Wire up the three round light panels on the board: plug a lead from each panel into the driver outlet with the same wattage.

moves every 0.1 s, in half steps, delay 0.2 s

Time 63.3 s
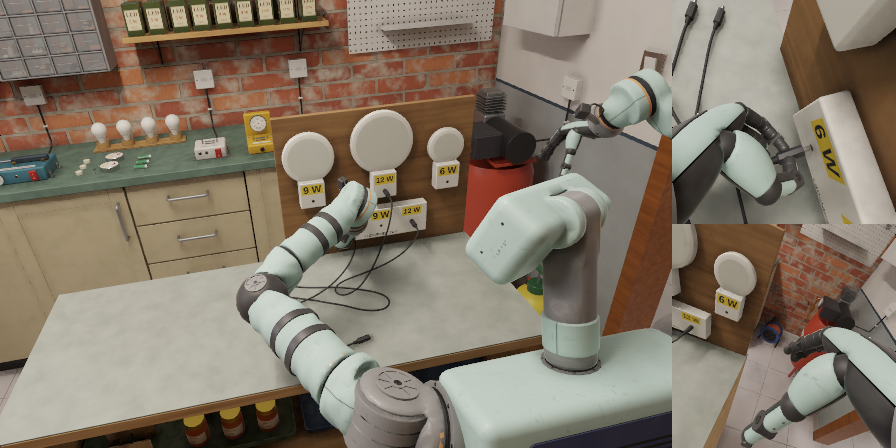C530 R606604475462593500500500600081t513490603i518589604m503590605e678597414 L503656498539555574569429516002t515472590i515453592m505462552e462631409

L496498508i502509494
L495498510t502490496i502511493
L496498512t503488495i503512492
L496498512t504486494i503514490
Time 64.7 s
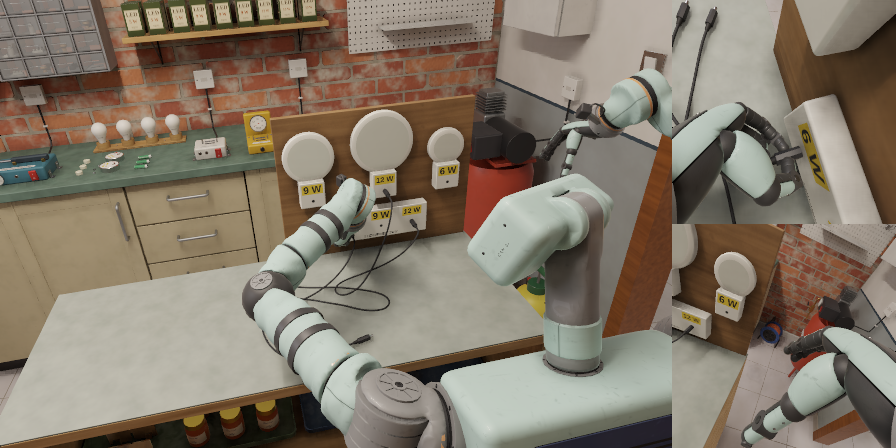C530 R606604475462593500500500600081t513490603i518589604m503590605e678597414 L502656500539555574569430516002t514472590i515453592m505462552e464632411

hold
hold
Lt502491496i502509495
Lt499500500i500501500
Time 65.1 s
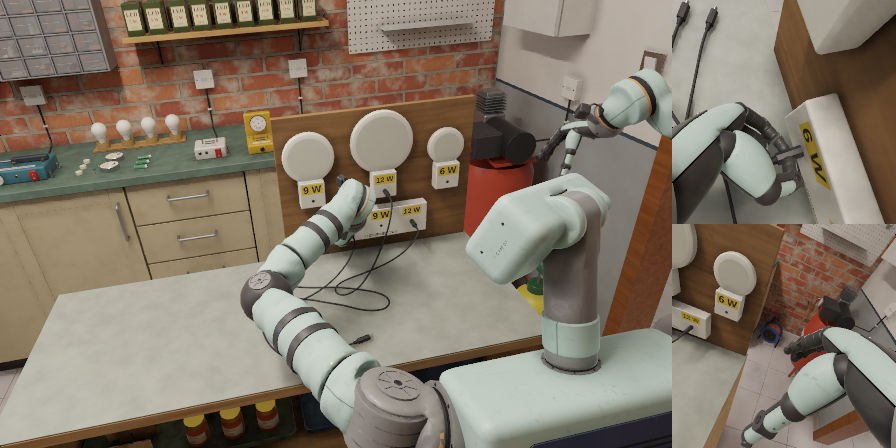C530 R606604475462593500500500600081t513490603i518589604m503590605e678598414 L502656500539555574569430516002t515472590i516453592m505462552e464631411

Lt500501500i500499500
Lt500502500i499498500
Lt500502500i499498499
Lt500503500i499497500
Lt500508501i499491499m500501504
Lt499506501i499493500m500501505
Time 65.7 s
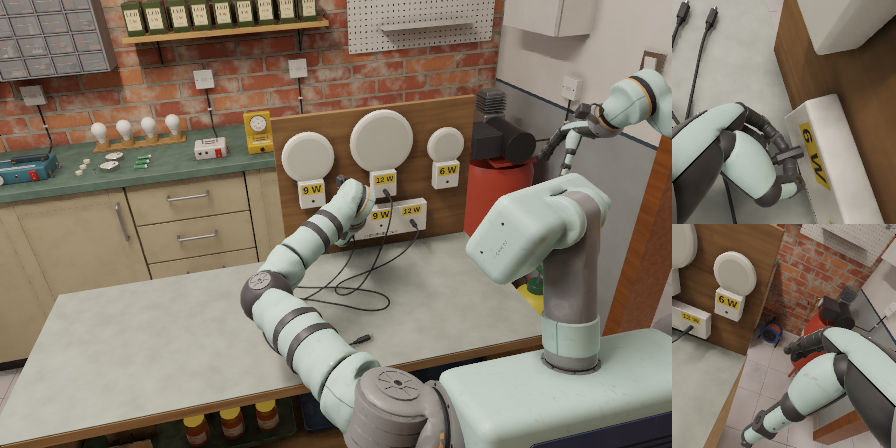C530 R606604475462593500500500600081t513490603i518589604m503590605e678598414 L502656500539555574569429516006t514475590i515450592m505462552e464631411

Lt500502500m500502507
L499496496m500501506
L498494494m500500502
L496492489t500499500m500500503
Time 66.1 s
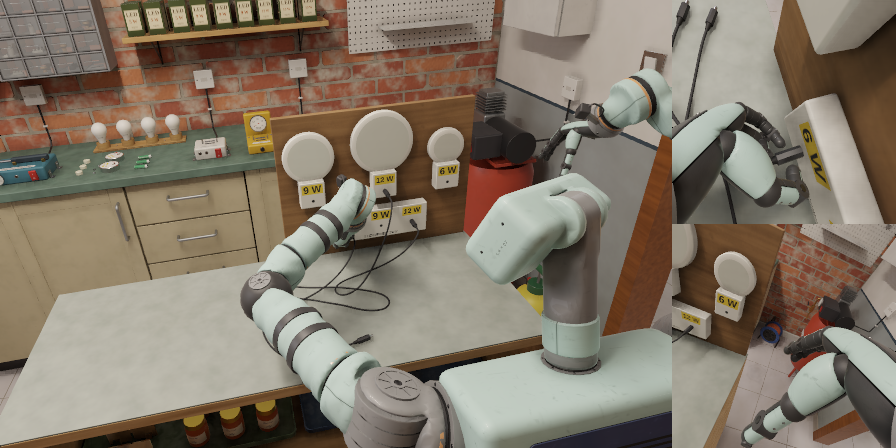C530 R606604475462593500500500600081t513490603i518589604m503590605e678597414 L502656500539555574569429515013t514480590i514443592m506464559e464631410

L492486484m500500503
L489482476
L491474465503506501500
L498462448505512507500
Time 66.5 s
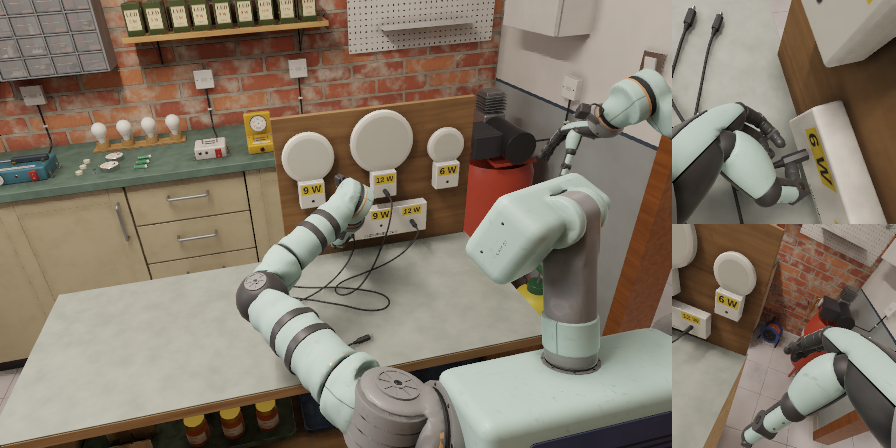C530 R606604475462593500500500600081t513490603i518589604m503590605e678598414 L501654497539554574569429515012t514479590i514443592m506464562e461630408

L504454435506518511500
L508448429507522512500
L510446428507524514500
L510448428507524514500
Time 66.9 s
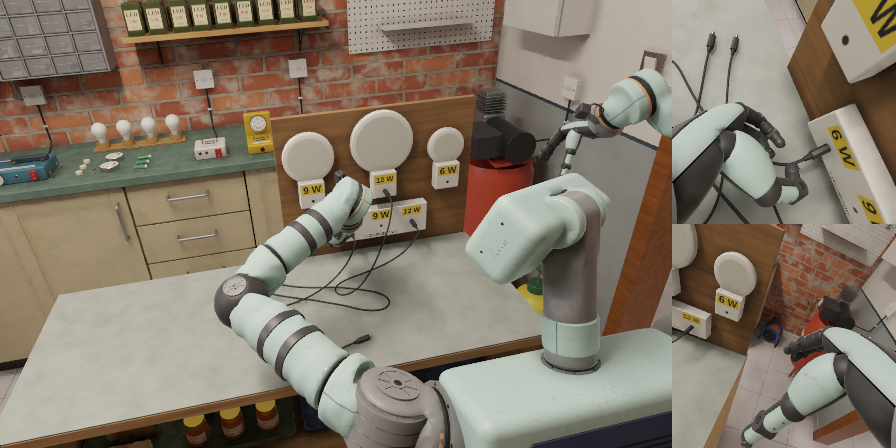C530 R606604475462593500500500600081t513490603i518589604m503590605e678598414 L501645484544554572575434503012t514479590i514443592m505464563e453625400

L509448426507524514500
L509448426507524514500
L510452435507522512500
L508458446505520509500
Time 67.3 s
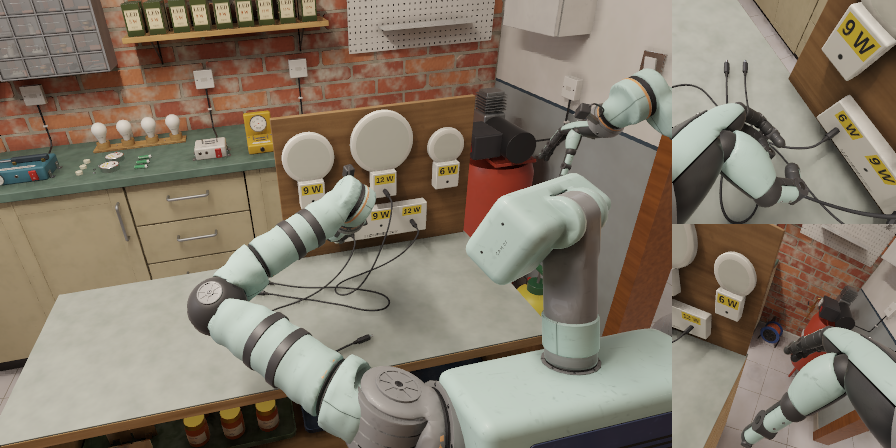C530 R606604475462593500500500600081t513490603i518589604m503590605e678598414 L503634468550554567581443485012t514479590i514443592m505464563e447618389

L506472464503514508500
L503488484
L500496496
hold
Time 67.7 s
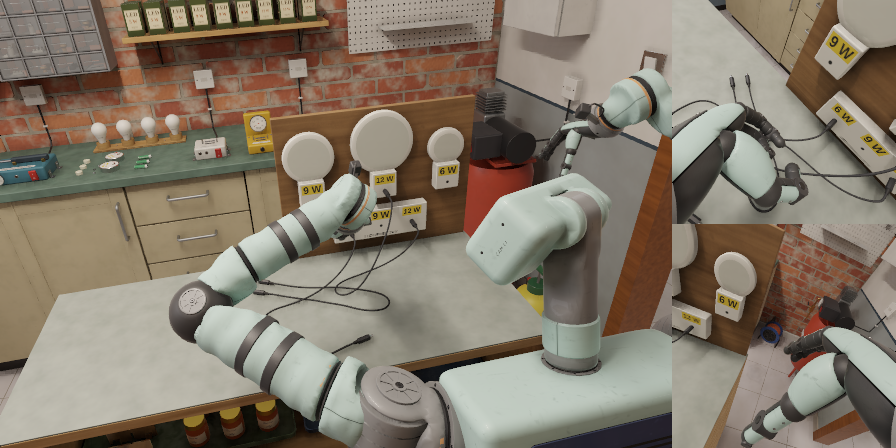C530 R606604475462593500500500600081t513490603i518589604m503590605e678597414 L504628460554555564582449475012t514479590i514443592m505464563e445615384

hold
hold
hold
L501496497
L501496497
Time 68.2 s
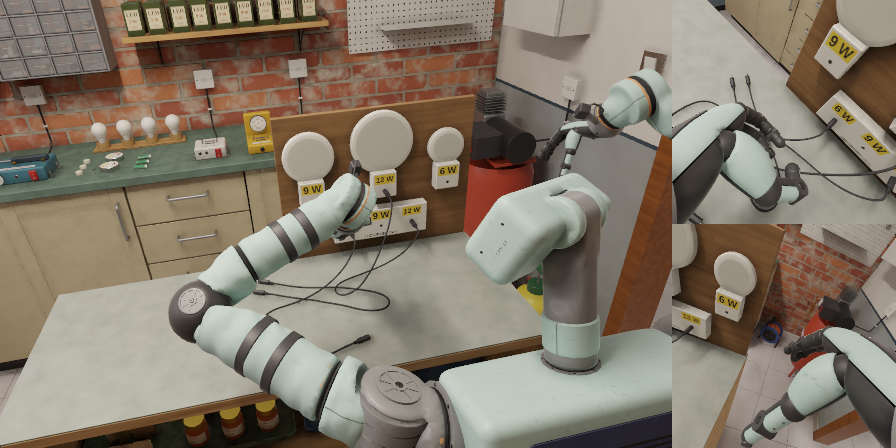C530 R606604475462593500500500600081t513490603i518589604m503590605e678597414 L504628460554555564582448475012t514479590i514443592m505464563e445615384

L501496497
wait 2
B499500500
B491500500
B477501500
L502492489502500499500 B463501500
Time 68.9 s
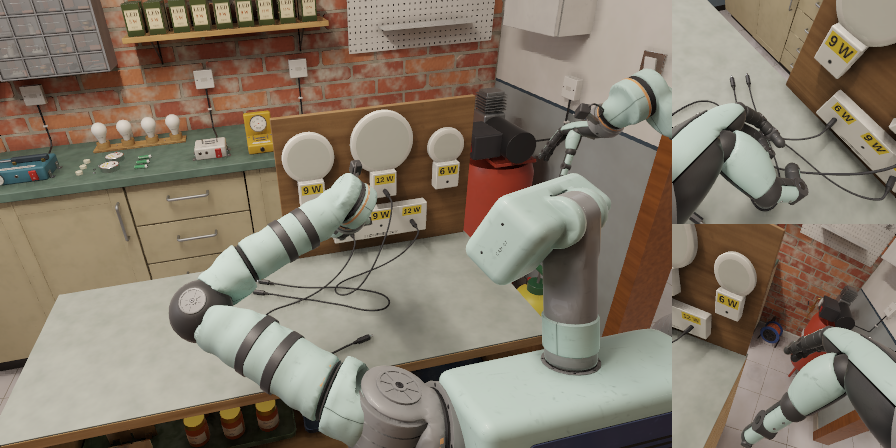C530 R606605474462593499500501600081t513490603i518589604m503590605e679598412 L505629459554555563582448475012t514479590i514443592m505464563e446615382

B453501500
B448501500
B450501499
L498502507 B459501499
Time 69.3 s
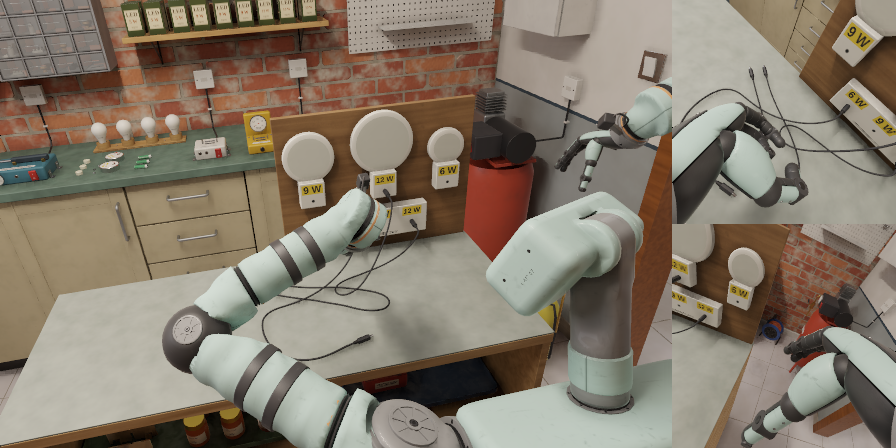C530 R610603453462593500500499600081t513490603i518589604m503590605e683597393 L509627438554555564582448475012t514479590i514443592m505464563e449615363

B472501500
B487500500
hold
hold
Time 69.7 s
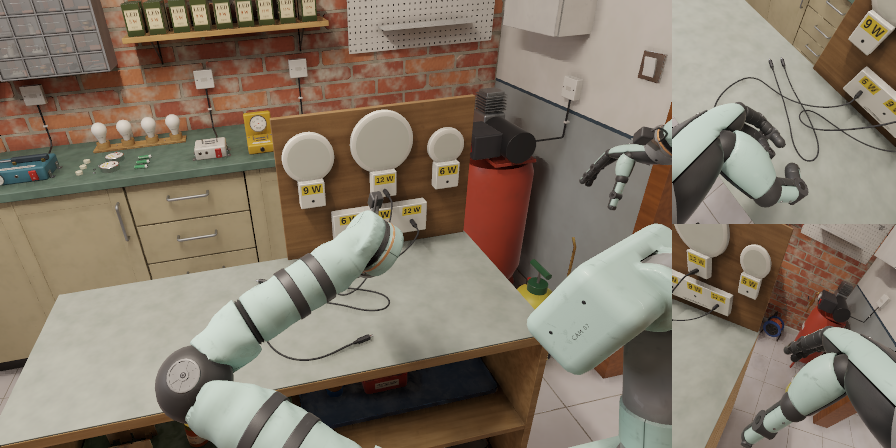C530 R612604440462593500500500600081t513490603i518589604m503590605e684597381 L511628426554555564582448475012t514479590i514443592m505464563e452616351

hold
hold
hold
hold
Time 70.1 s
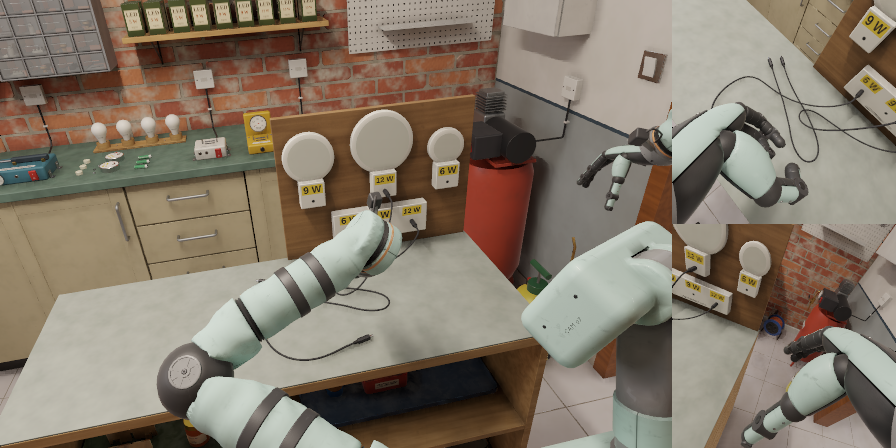C530 R612604442462593500500500600081t513490603i518589604m503590605e685598380 L511628427554555564582448475012t514479590i514443592m505464563e452615351

hold
hold
hold
L493506494505510507500
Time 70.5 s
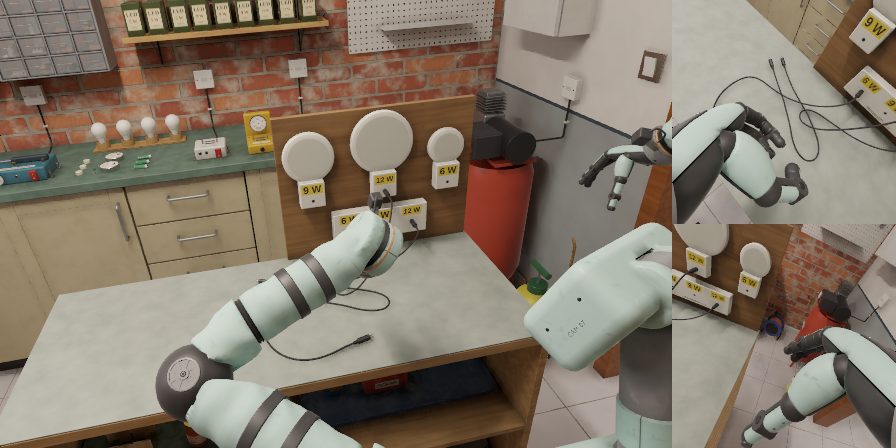C530 R612604442462593500500500600081t513490603i518589604m503590605e685598381 L511628427554555564582448475012t514479590i514443592m505464563e452615351

L484518491509522514500
L473530491511532517500
L469536490514538520500
L467538491515538524500
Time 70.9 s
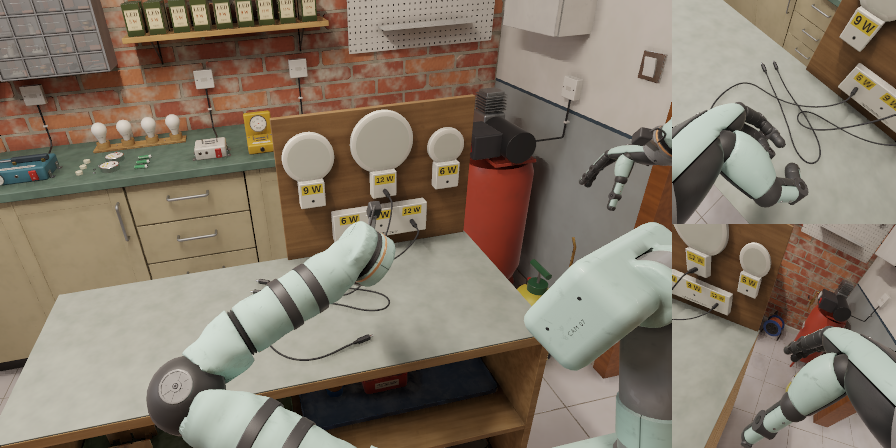C530 R613604441462593500500500600081t513490603i518589604m503590605e685598380 L508632426559556558581457460012t514479590i514443592m505464563e448618344

L469538490515540524500
L471538490515540522500
L471538490515540522500
L469536490515540524500
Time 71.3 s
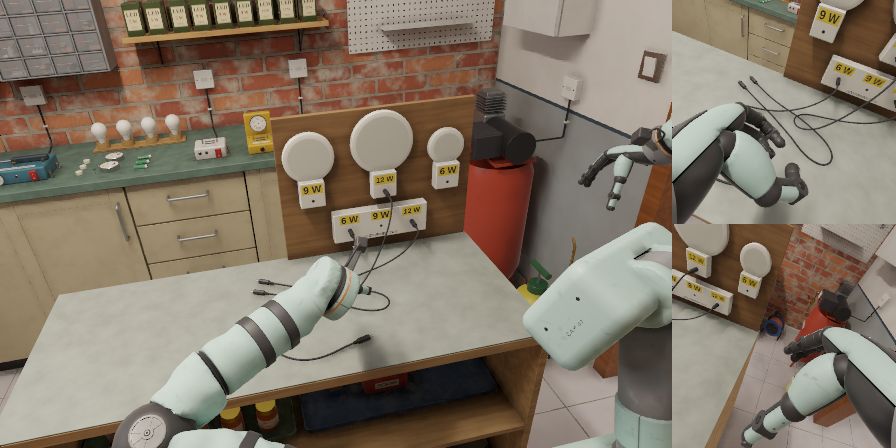C530 R612604441462593500500500600081t513490603i518589604m503590605e685598381 L501642424564561546570477432012t514479590i514443592m505464563e444621330

L471536490515538522500
L476530492513534519500
L481522494510526515500
L492510495505514509500
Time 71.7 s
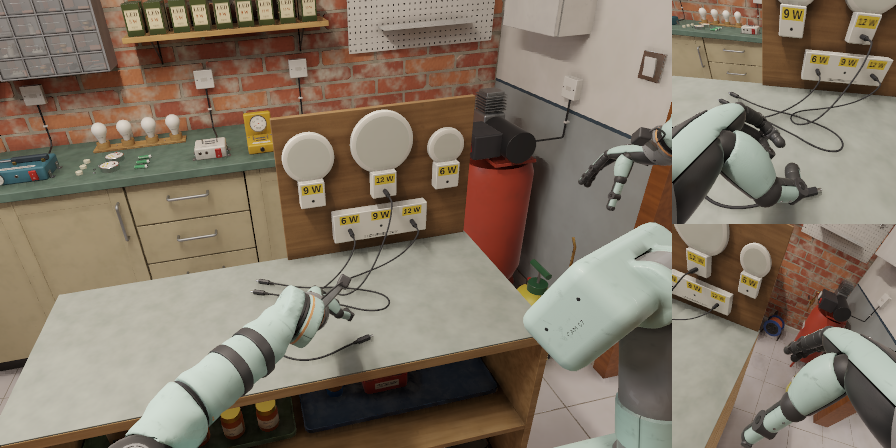C530 R612604441462593500500500600081t513490603i518589604m503590605e685598381 L495650422565568534550496413012t514479590i514443592m505464563e443619320

hold
hold
L521506509
L539516520
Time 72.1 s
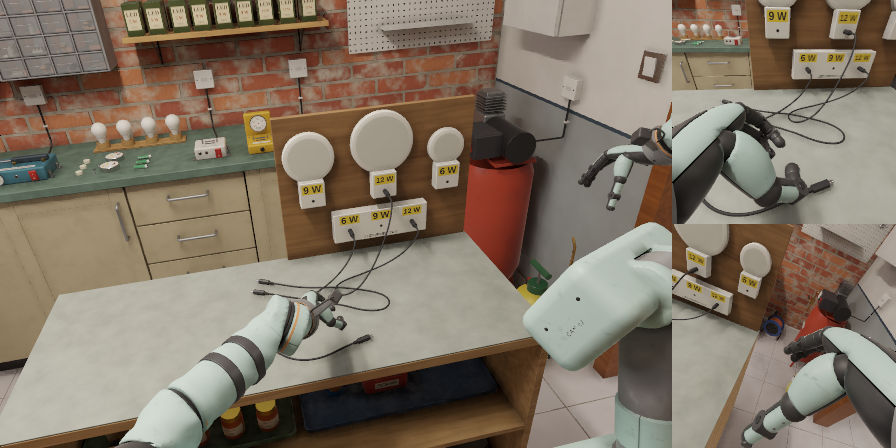C530 R612604441462593500500500600081t513490603i518589604m503590605e685597381 L493652421564570532544500410012t514479590i514443592m505464563e443619319

L548532525
L547548523
L533558513
L514562503
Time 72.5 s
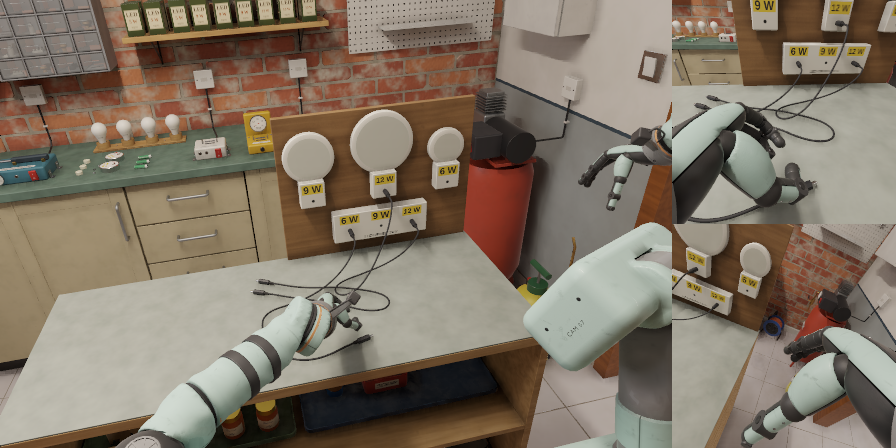C530 R612604442462593500500500600081t513490603i518589604m503590605e685597381 L503660426564570531544500410012t514479590i514443592m505464563e442628330

L503554497
L500540496
L499526498
L500514500
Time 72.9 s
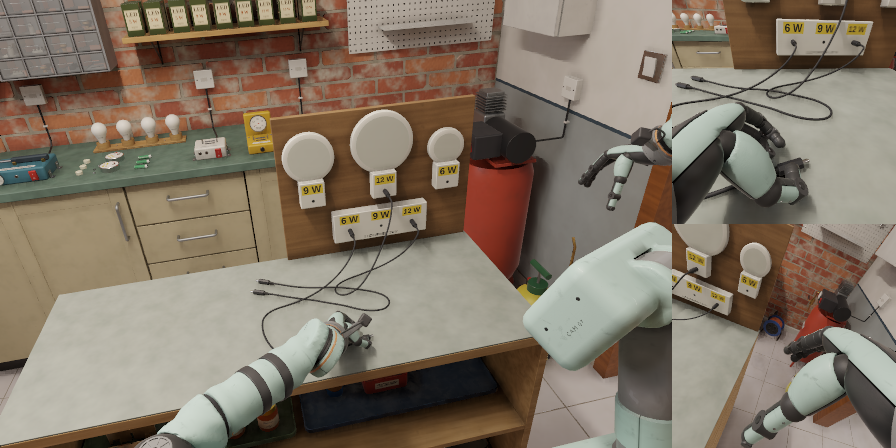C530 R612604441462593500500500600081t513490603i518589604m503590605e685597381 L505672427564570532544500410012t514479590i514443592m505464563e442635332

hold
L501498497
Li500499500
hold
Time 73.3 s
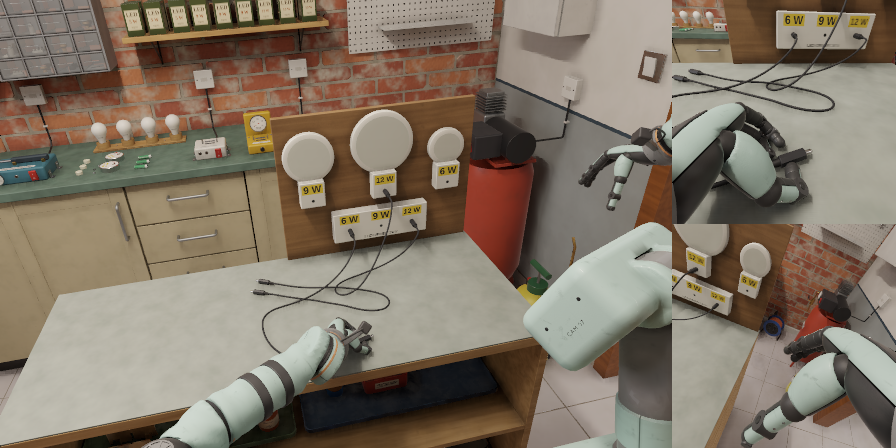C530 R612604441462593500500500600081t513490603i518589604m503590605e685597381 L505674427564570532544500410012t514478590i514443591m505464563e442636333

Lt500497500i500503500
Lt500495500i500505500
hold
Li501505500
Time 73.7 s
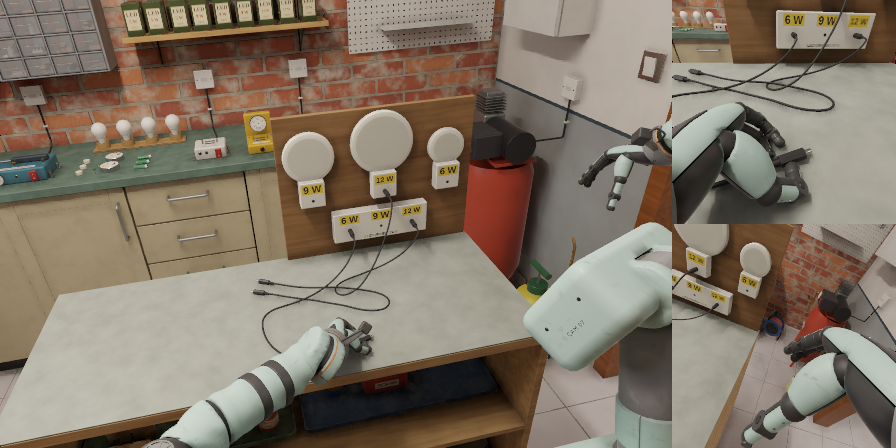C530 R612604441462593500500500600081t513490603i518589604m503590605e685598381 L505674427564570532544500410010t515477590i514445591m506464563e442636333

Lt499503500i500505500
hold
Li500505500
Li501505500
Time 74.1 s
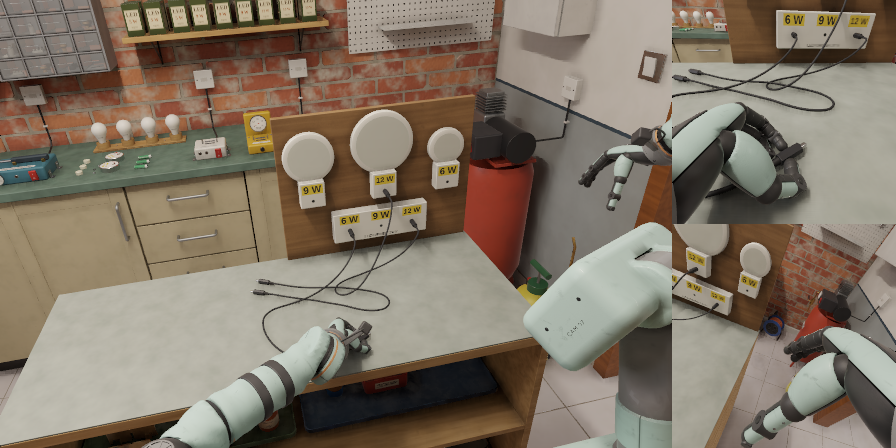C530 R612604441462593500500500600081t513490603i518589604m503590605e685598381 L505674427564570532544500410006t515476590i515451592m506464563e442636333

Li501505500
Li501505500
Lt500497499i500502498m500500499
Lt500493498i500504496m500500497
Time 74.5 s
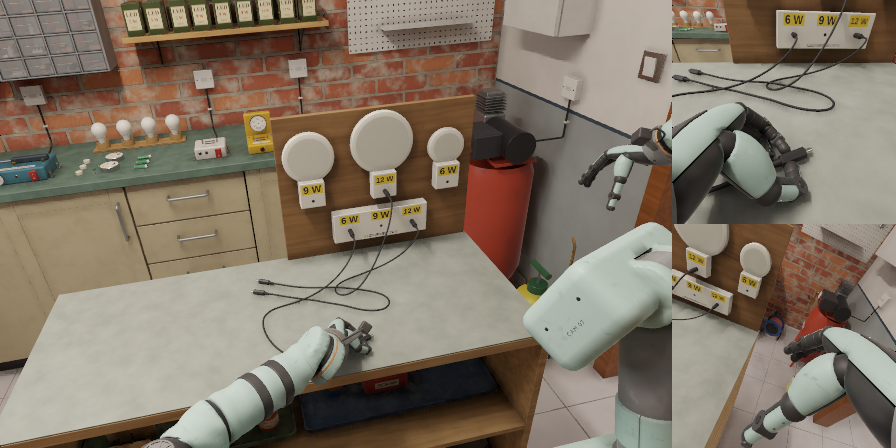C530 R612604441462593500500500600081t513490603i518589604m503590605e685597381 L505674427564570532544500410005t515478590i516455592m506464563e442636333

Li501504496
Lt500496499i501503498m500500497
Lt500496498i501505497m500500497
Lt500495497i501507496
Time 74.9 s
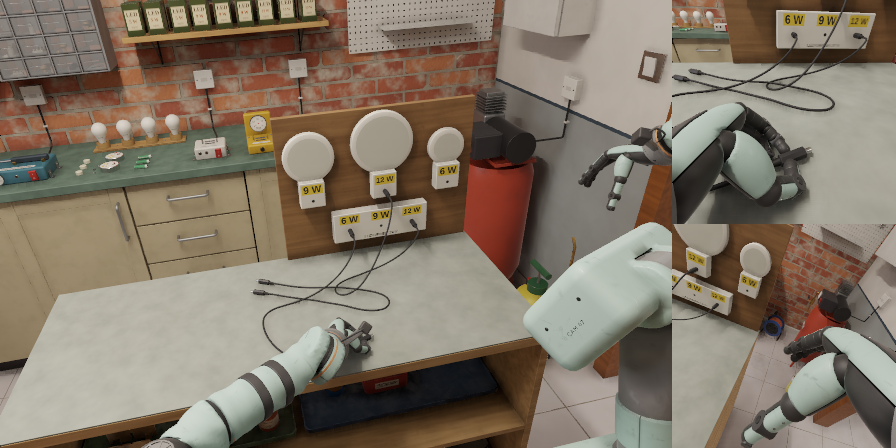C530 R612604441462593500500500600081t513490603i518589604m503590605e685597381 L505674427564570532544500410003t515475590i516455591m506463560e442636333

Lt500494497m500500497
hold
Lt501492497i502510495m500500498
Lm500500498
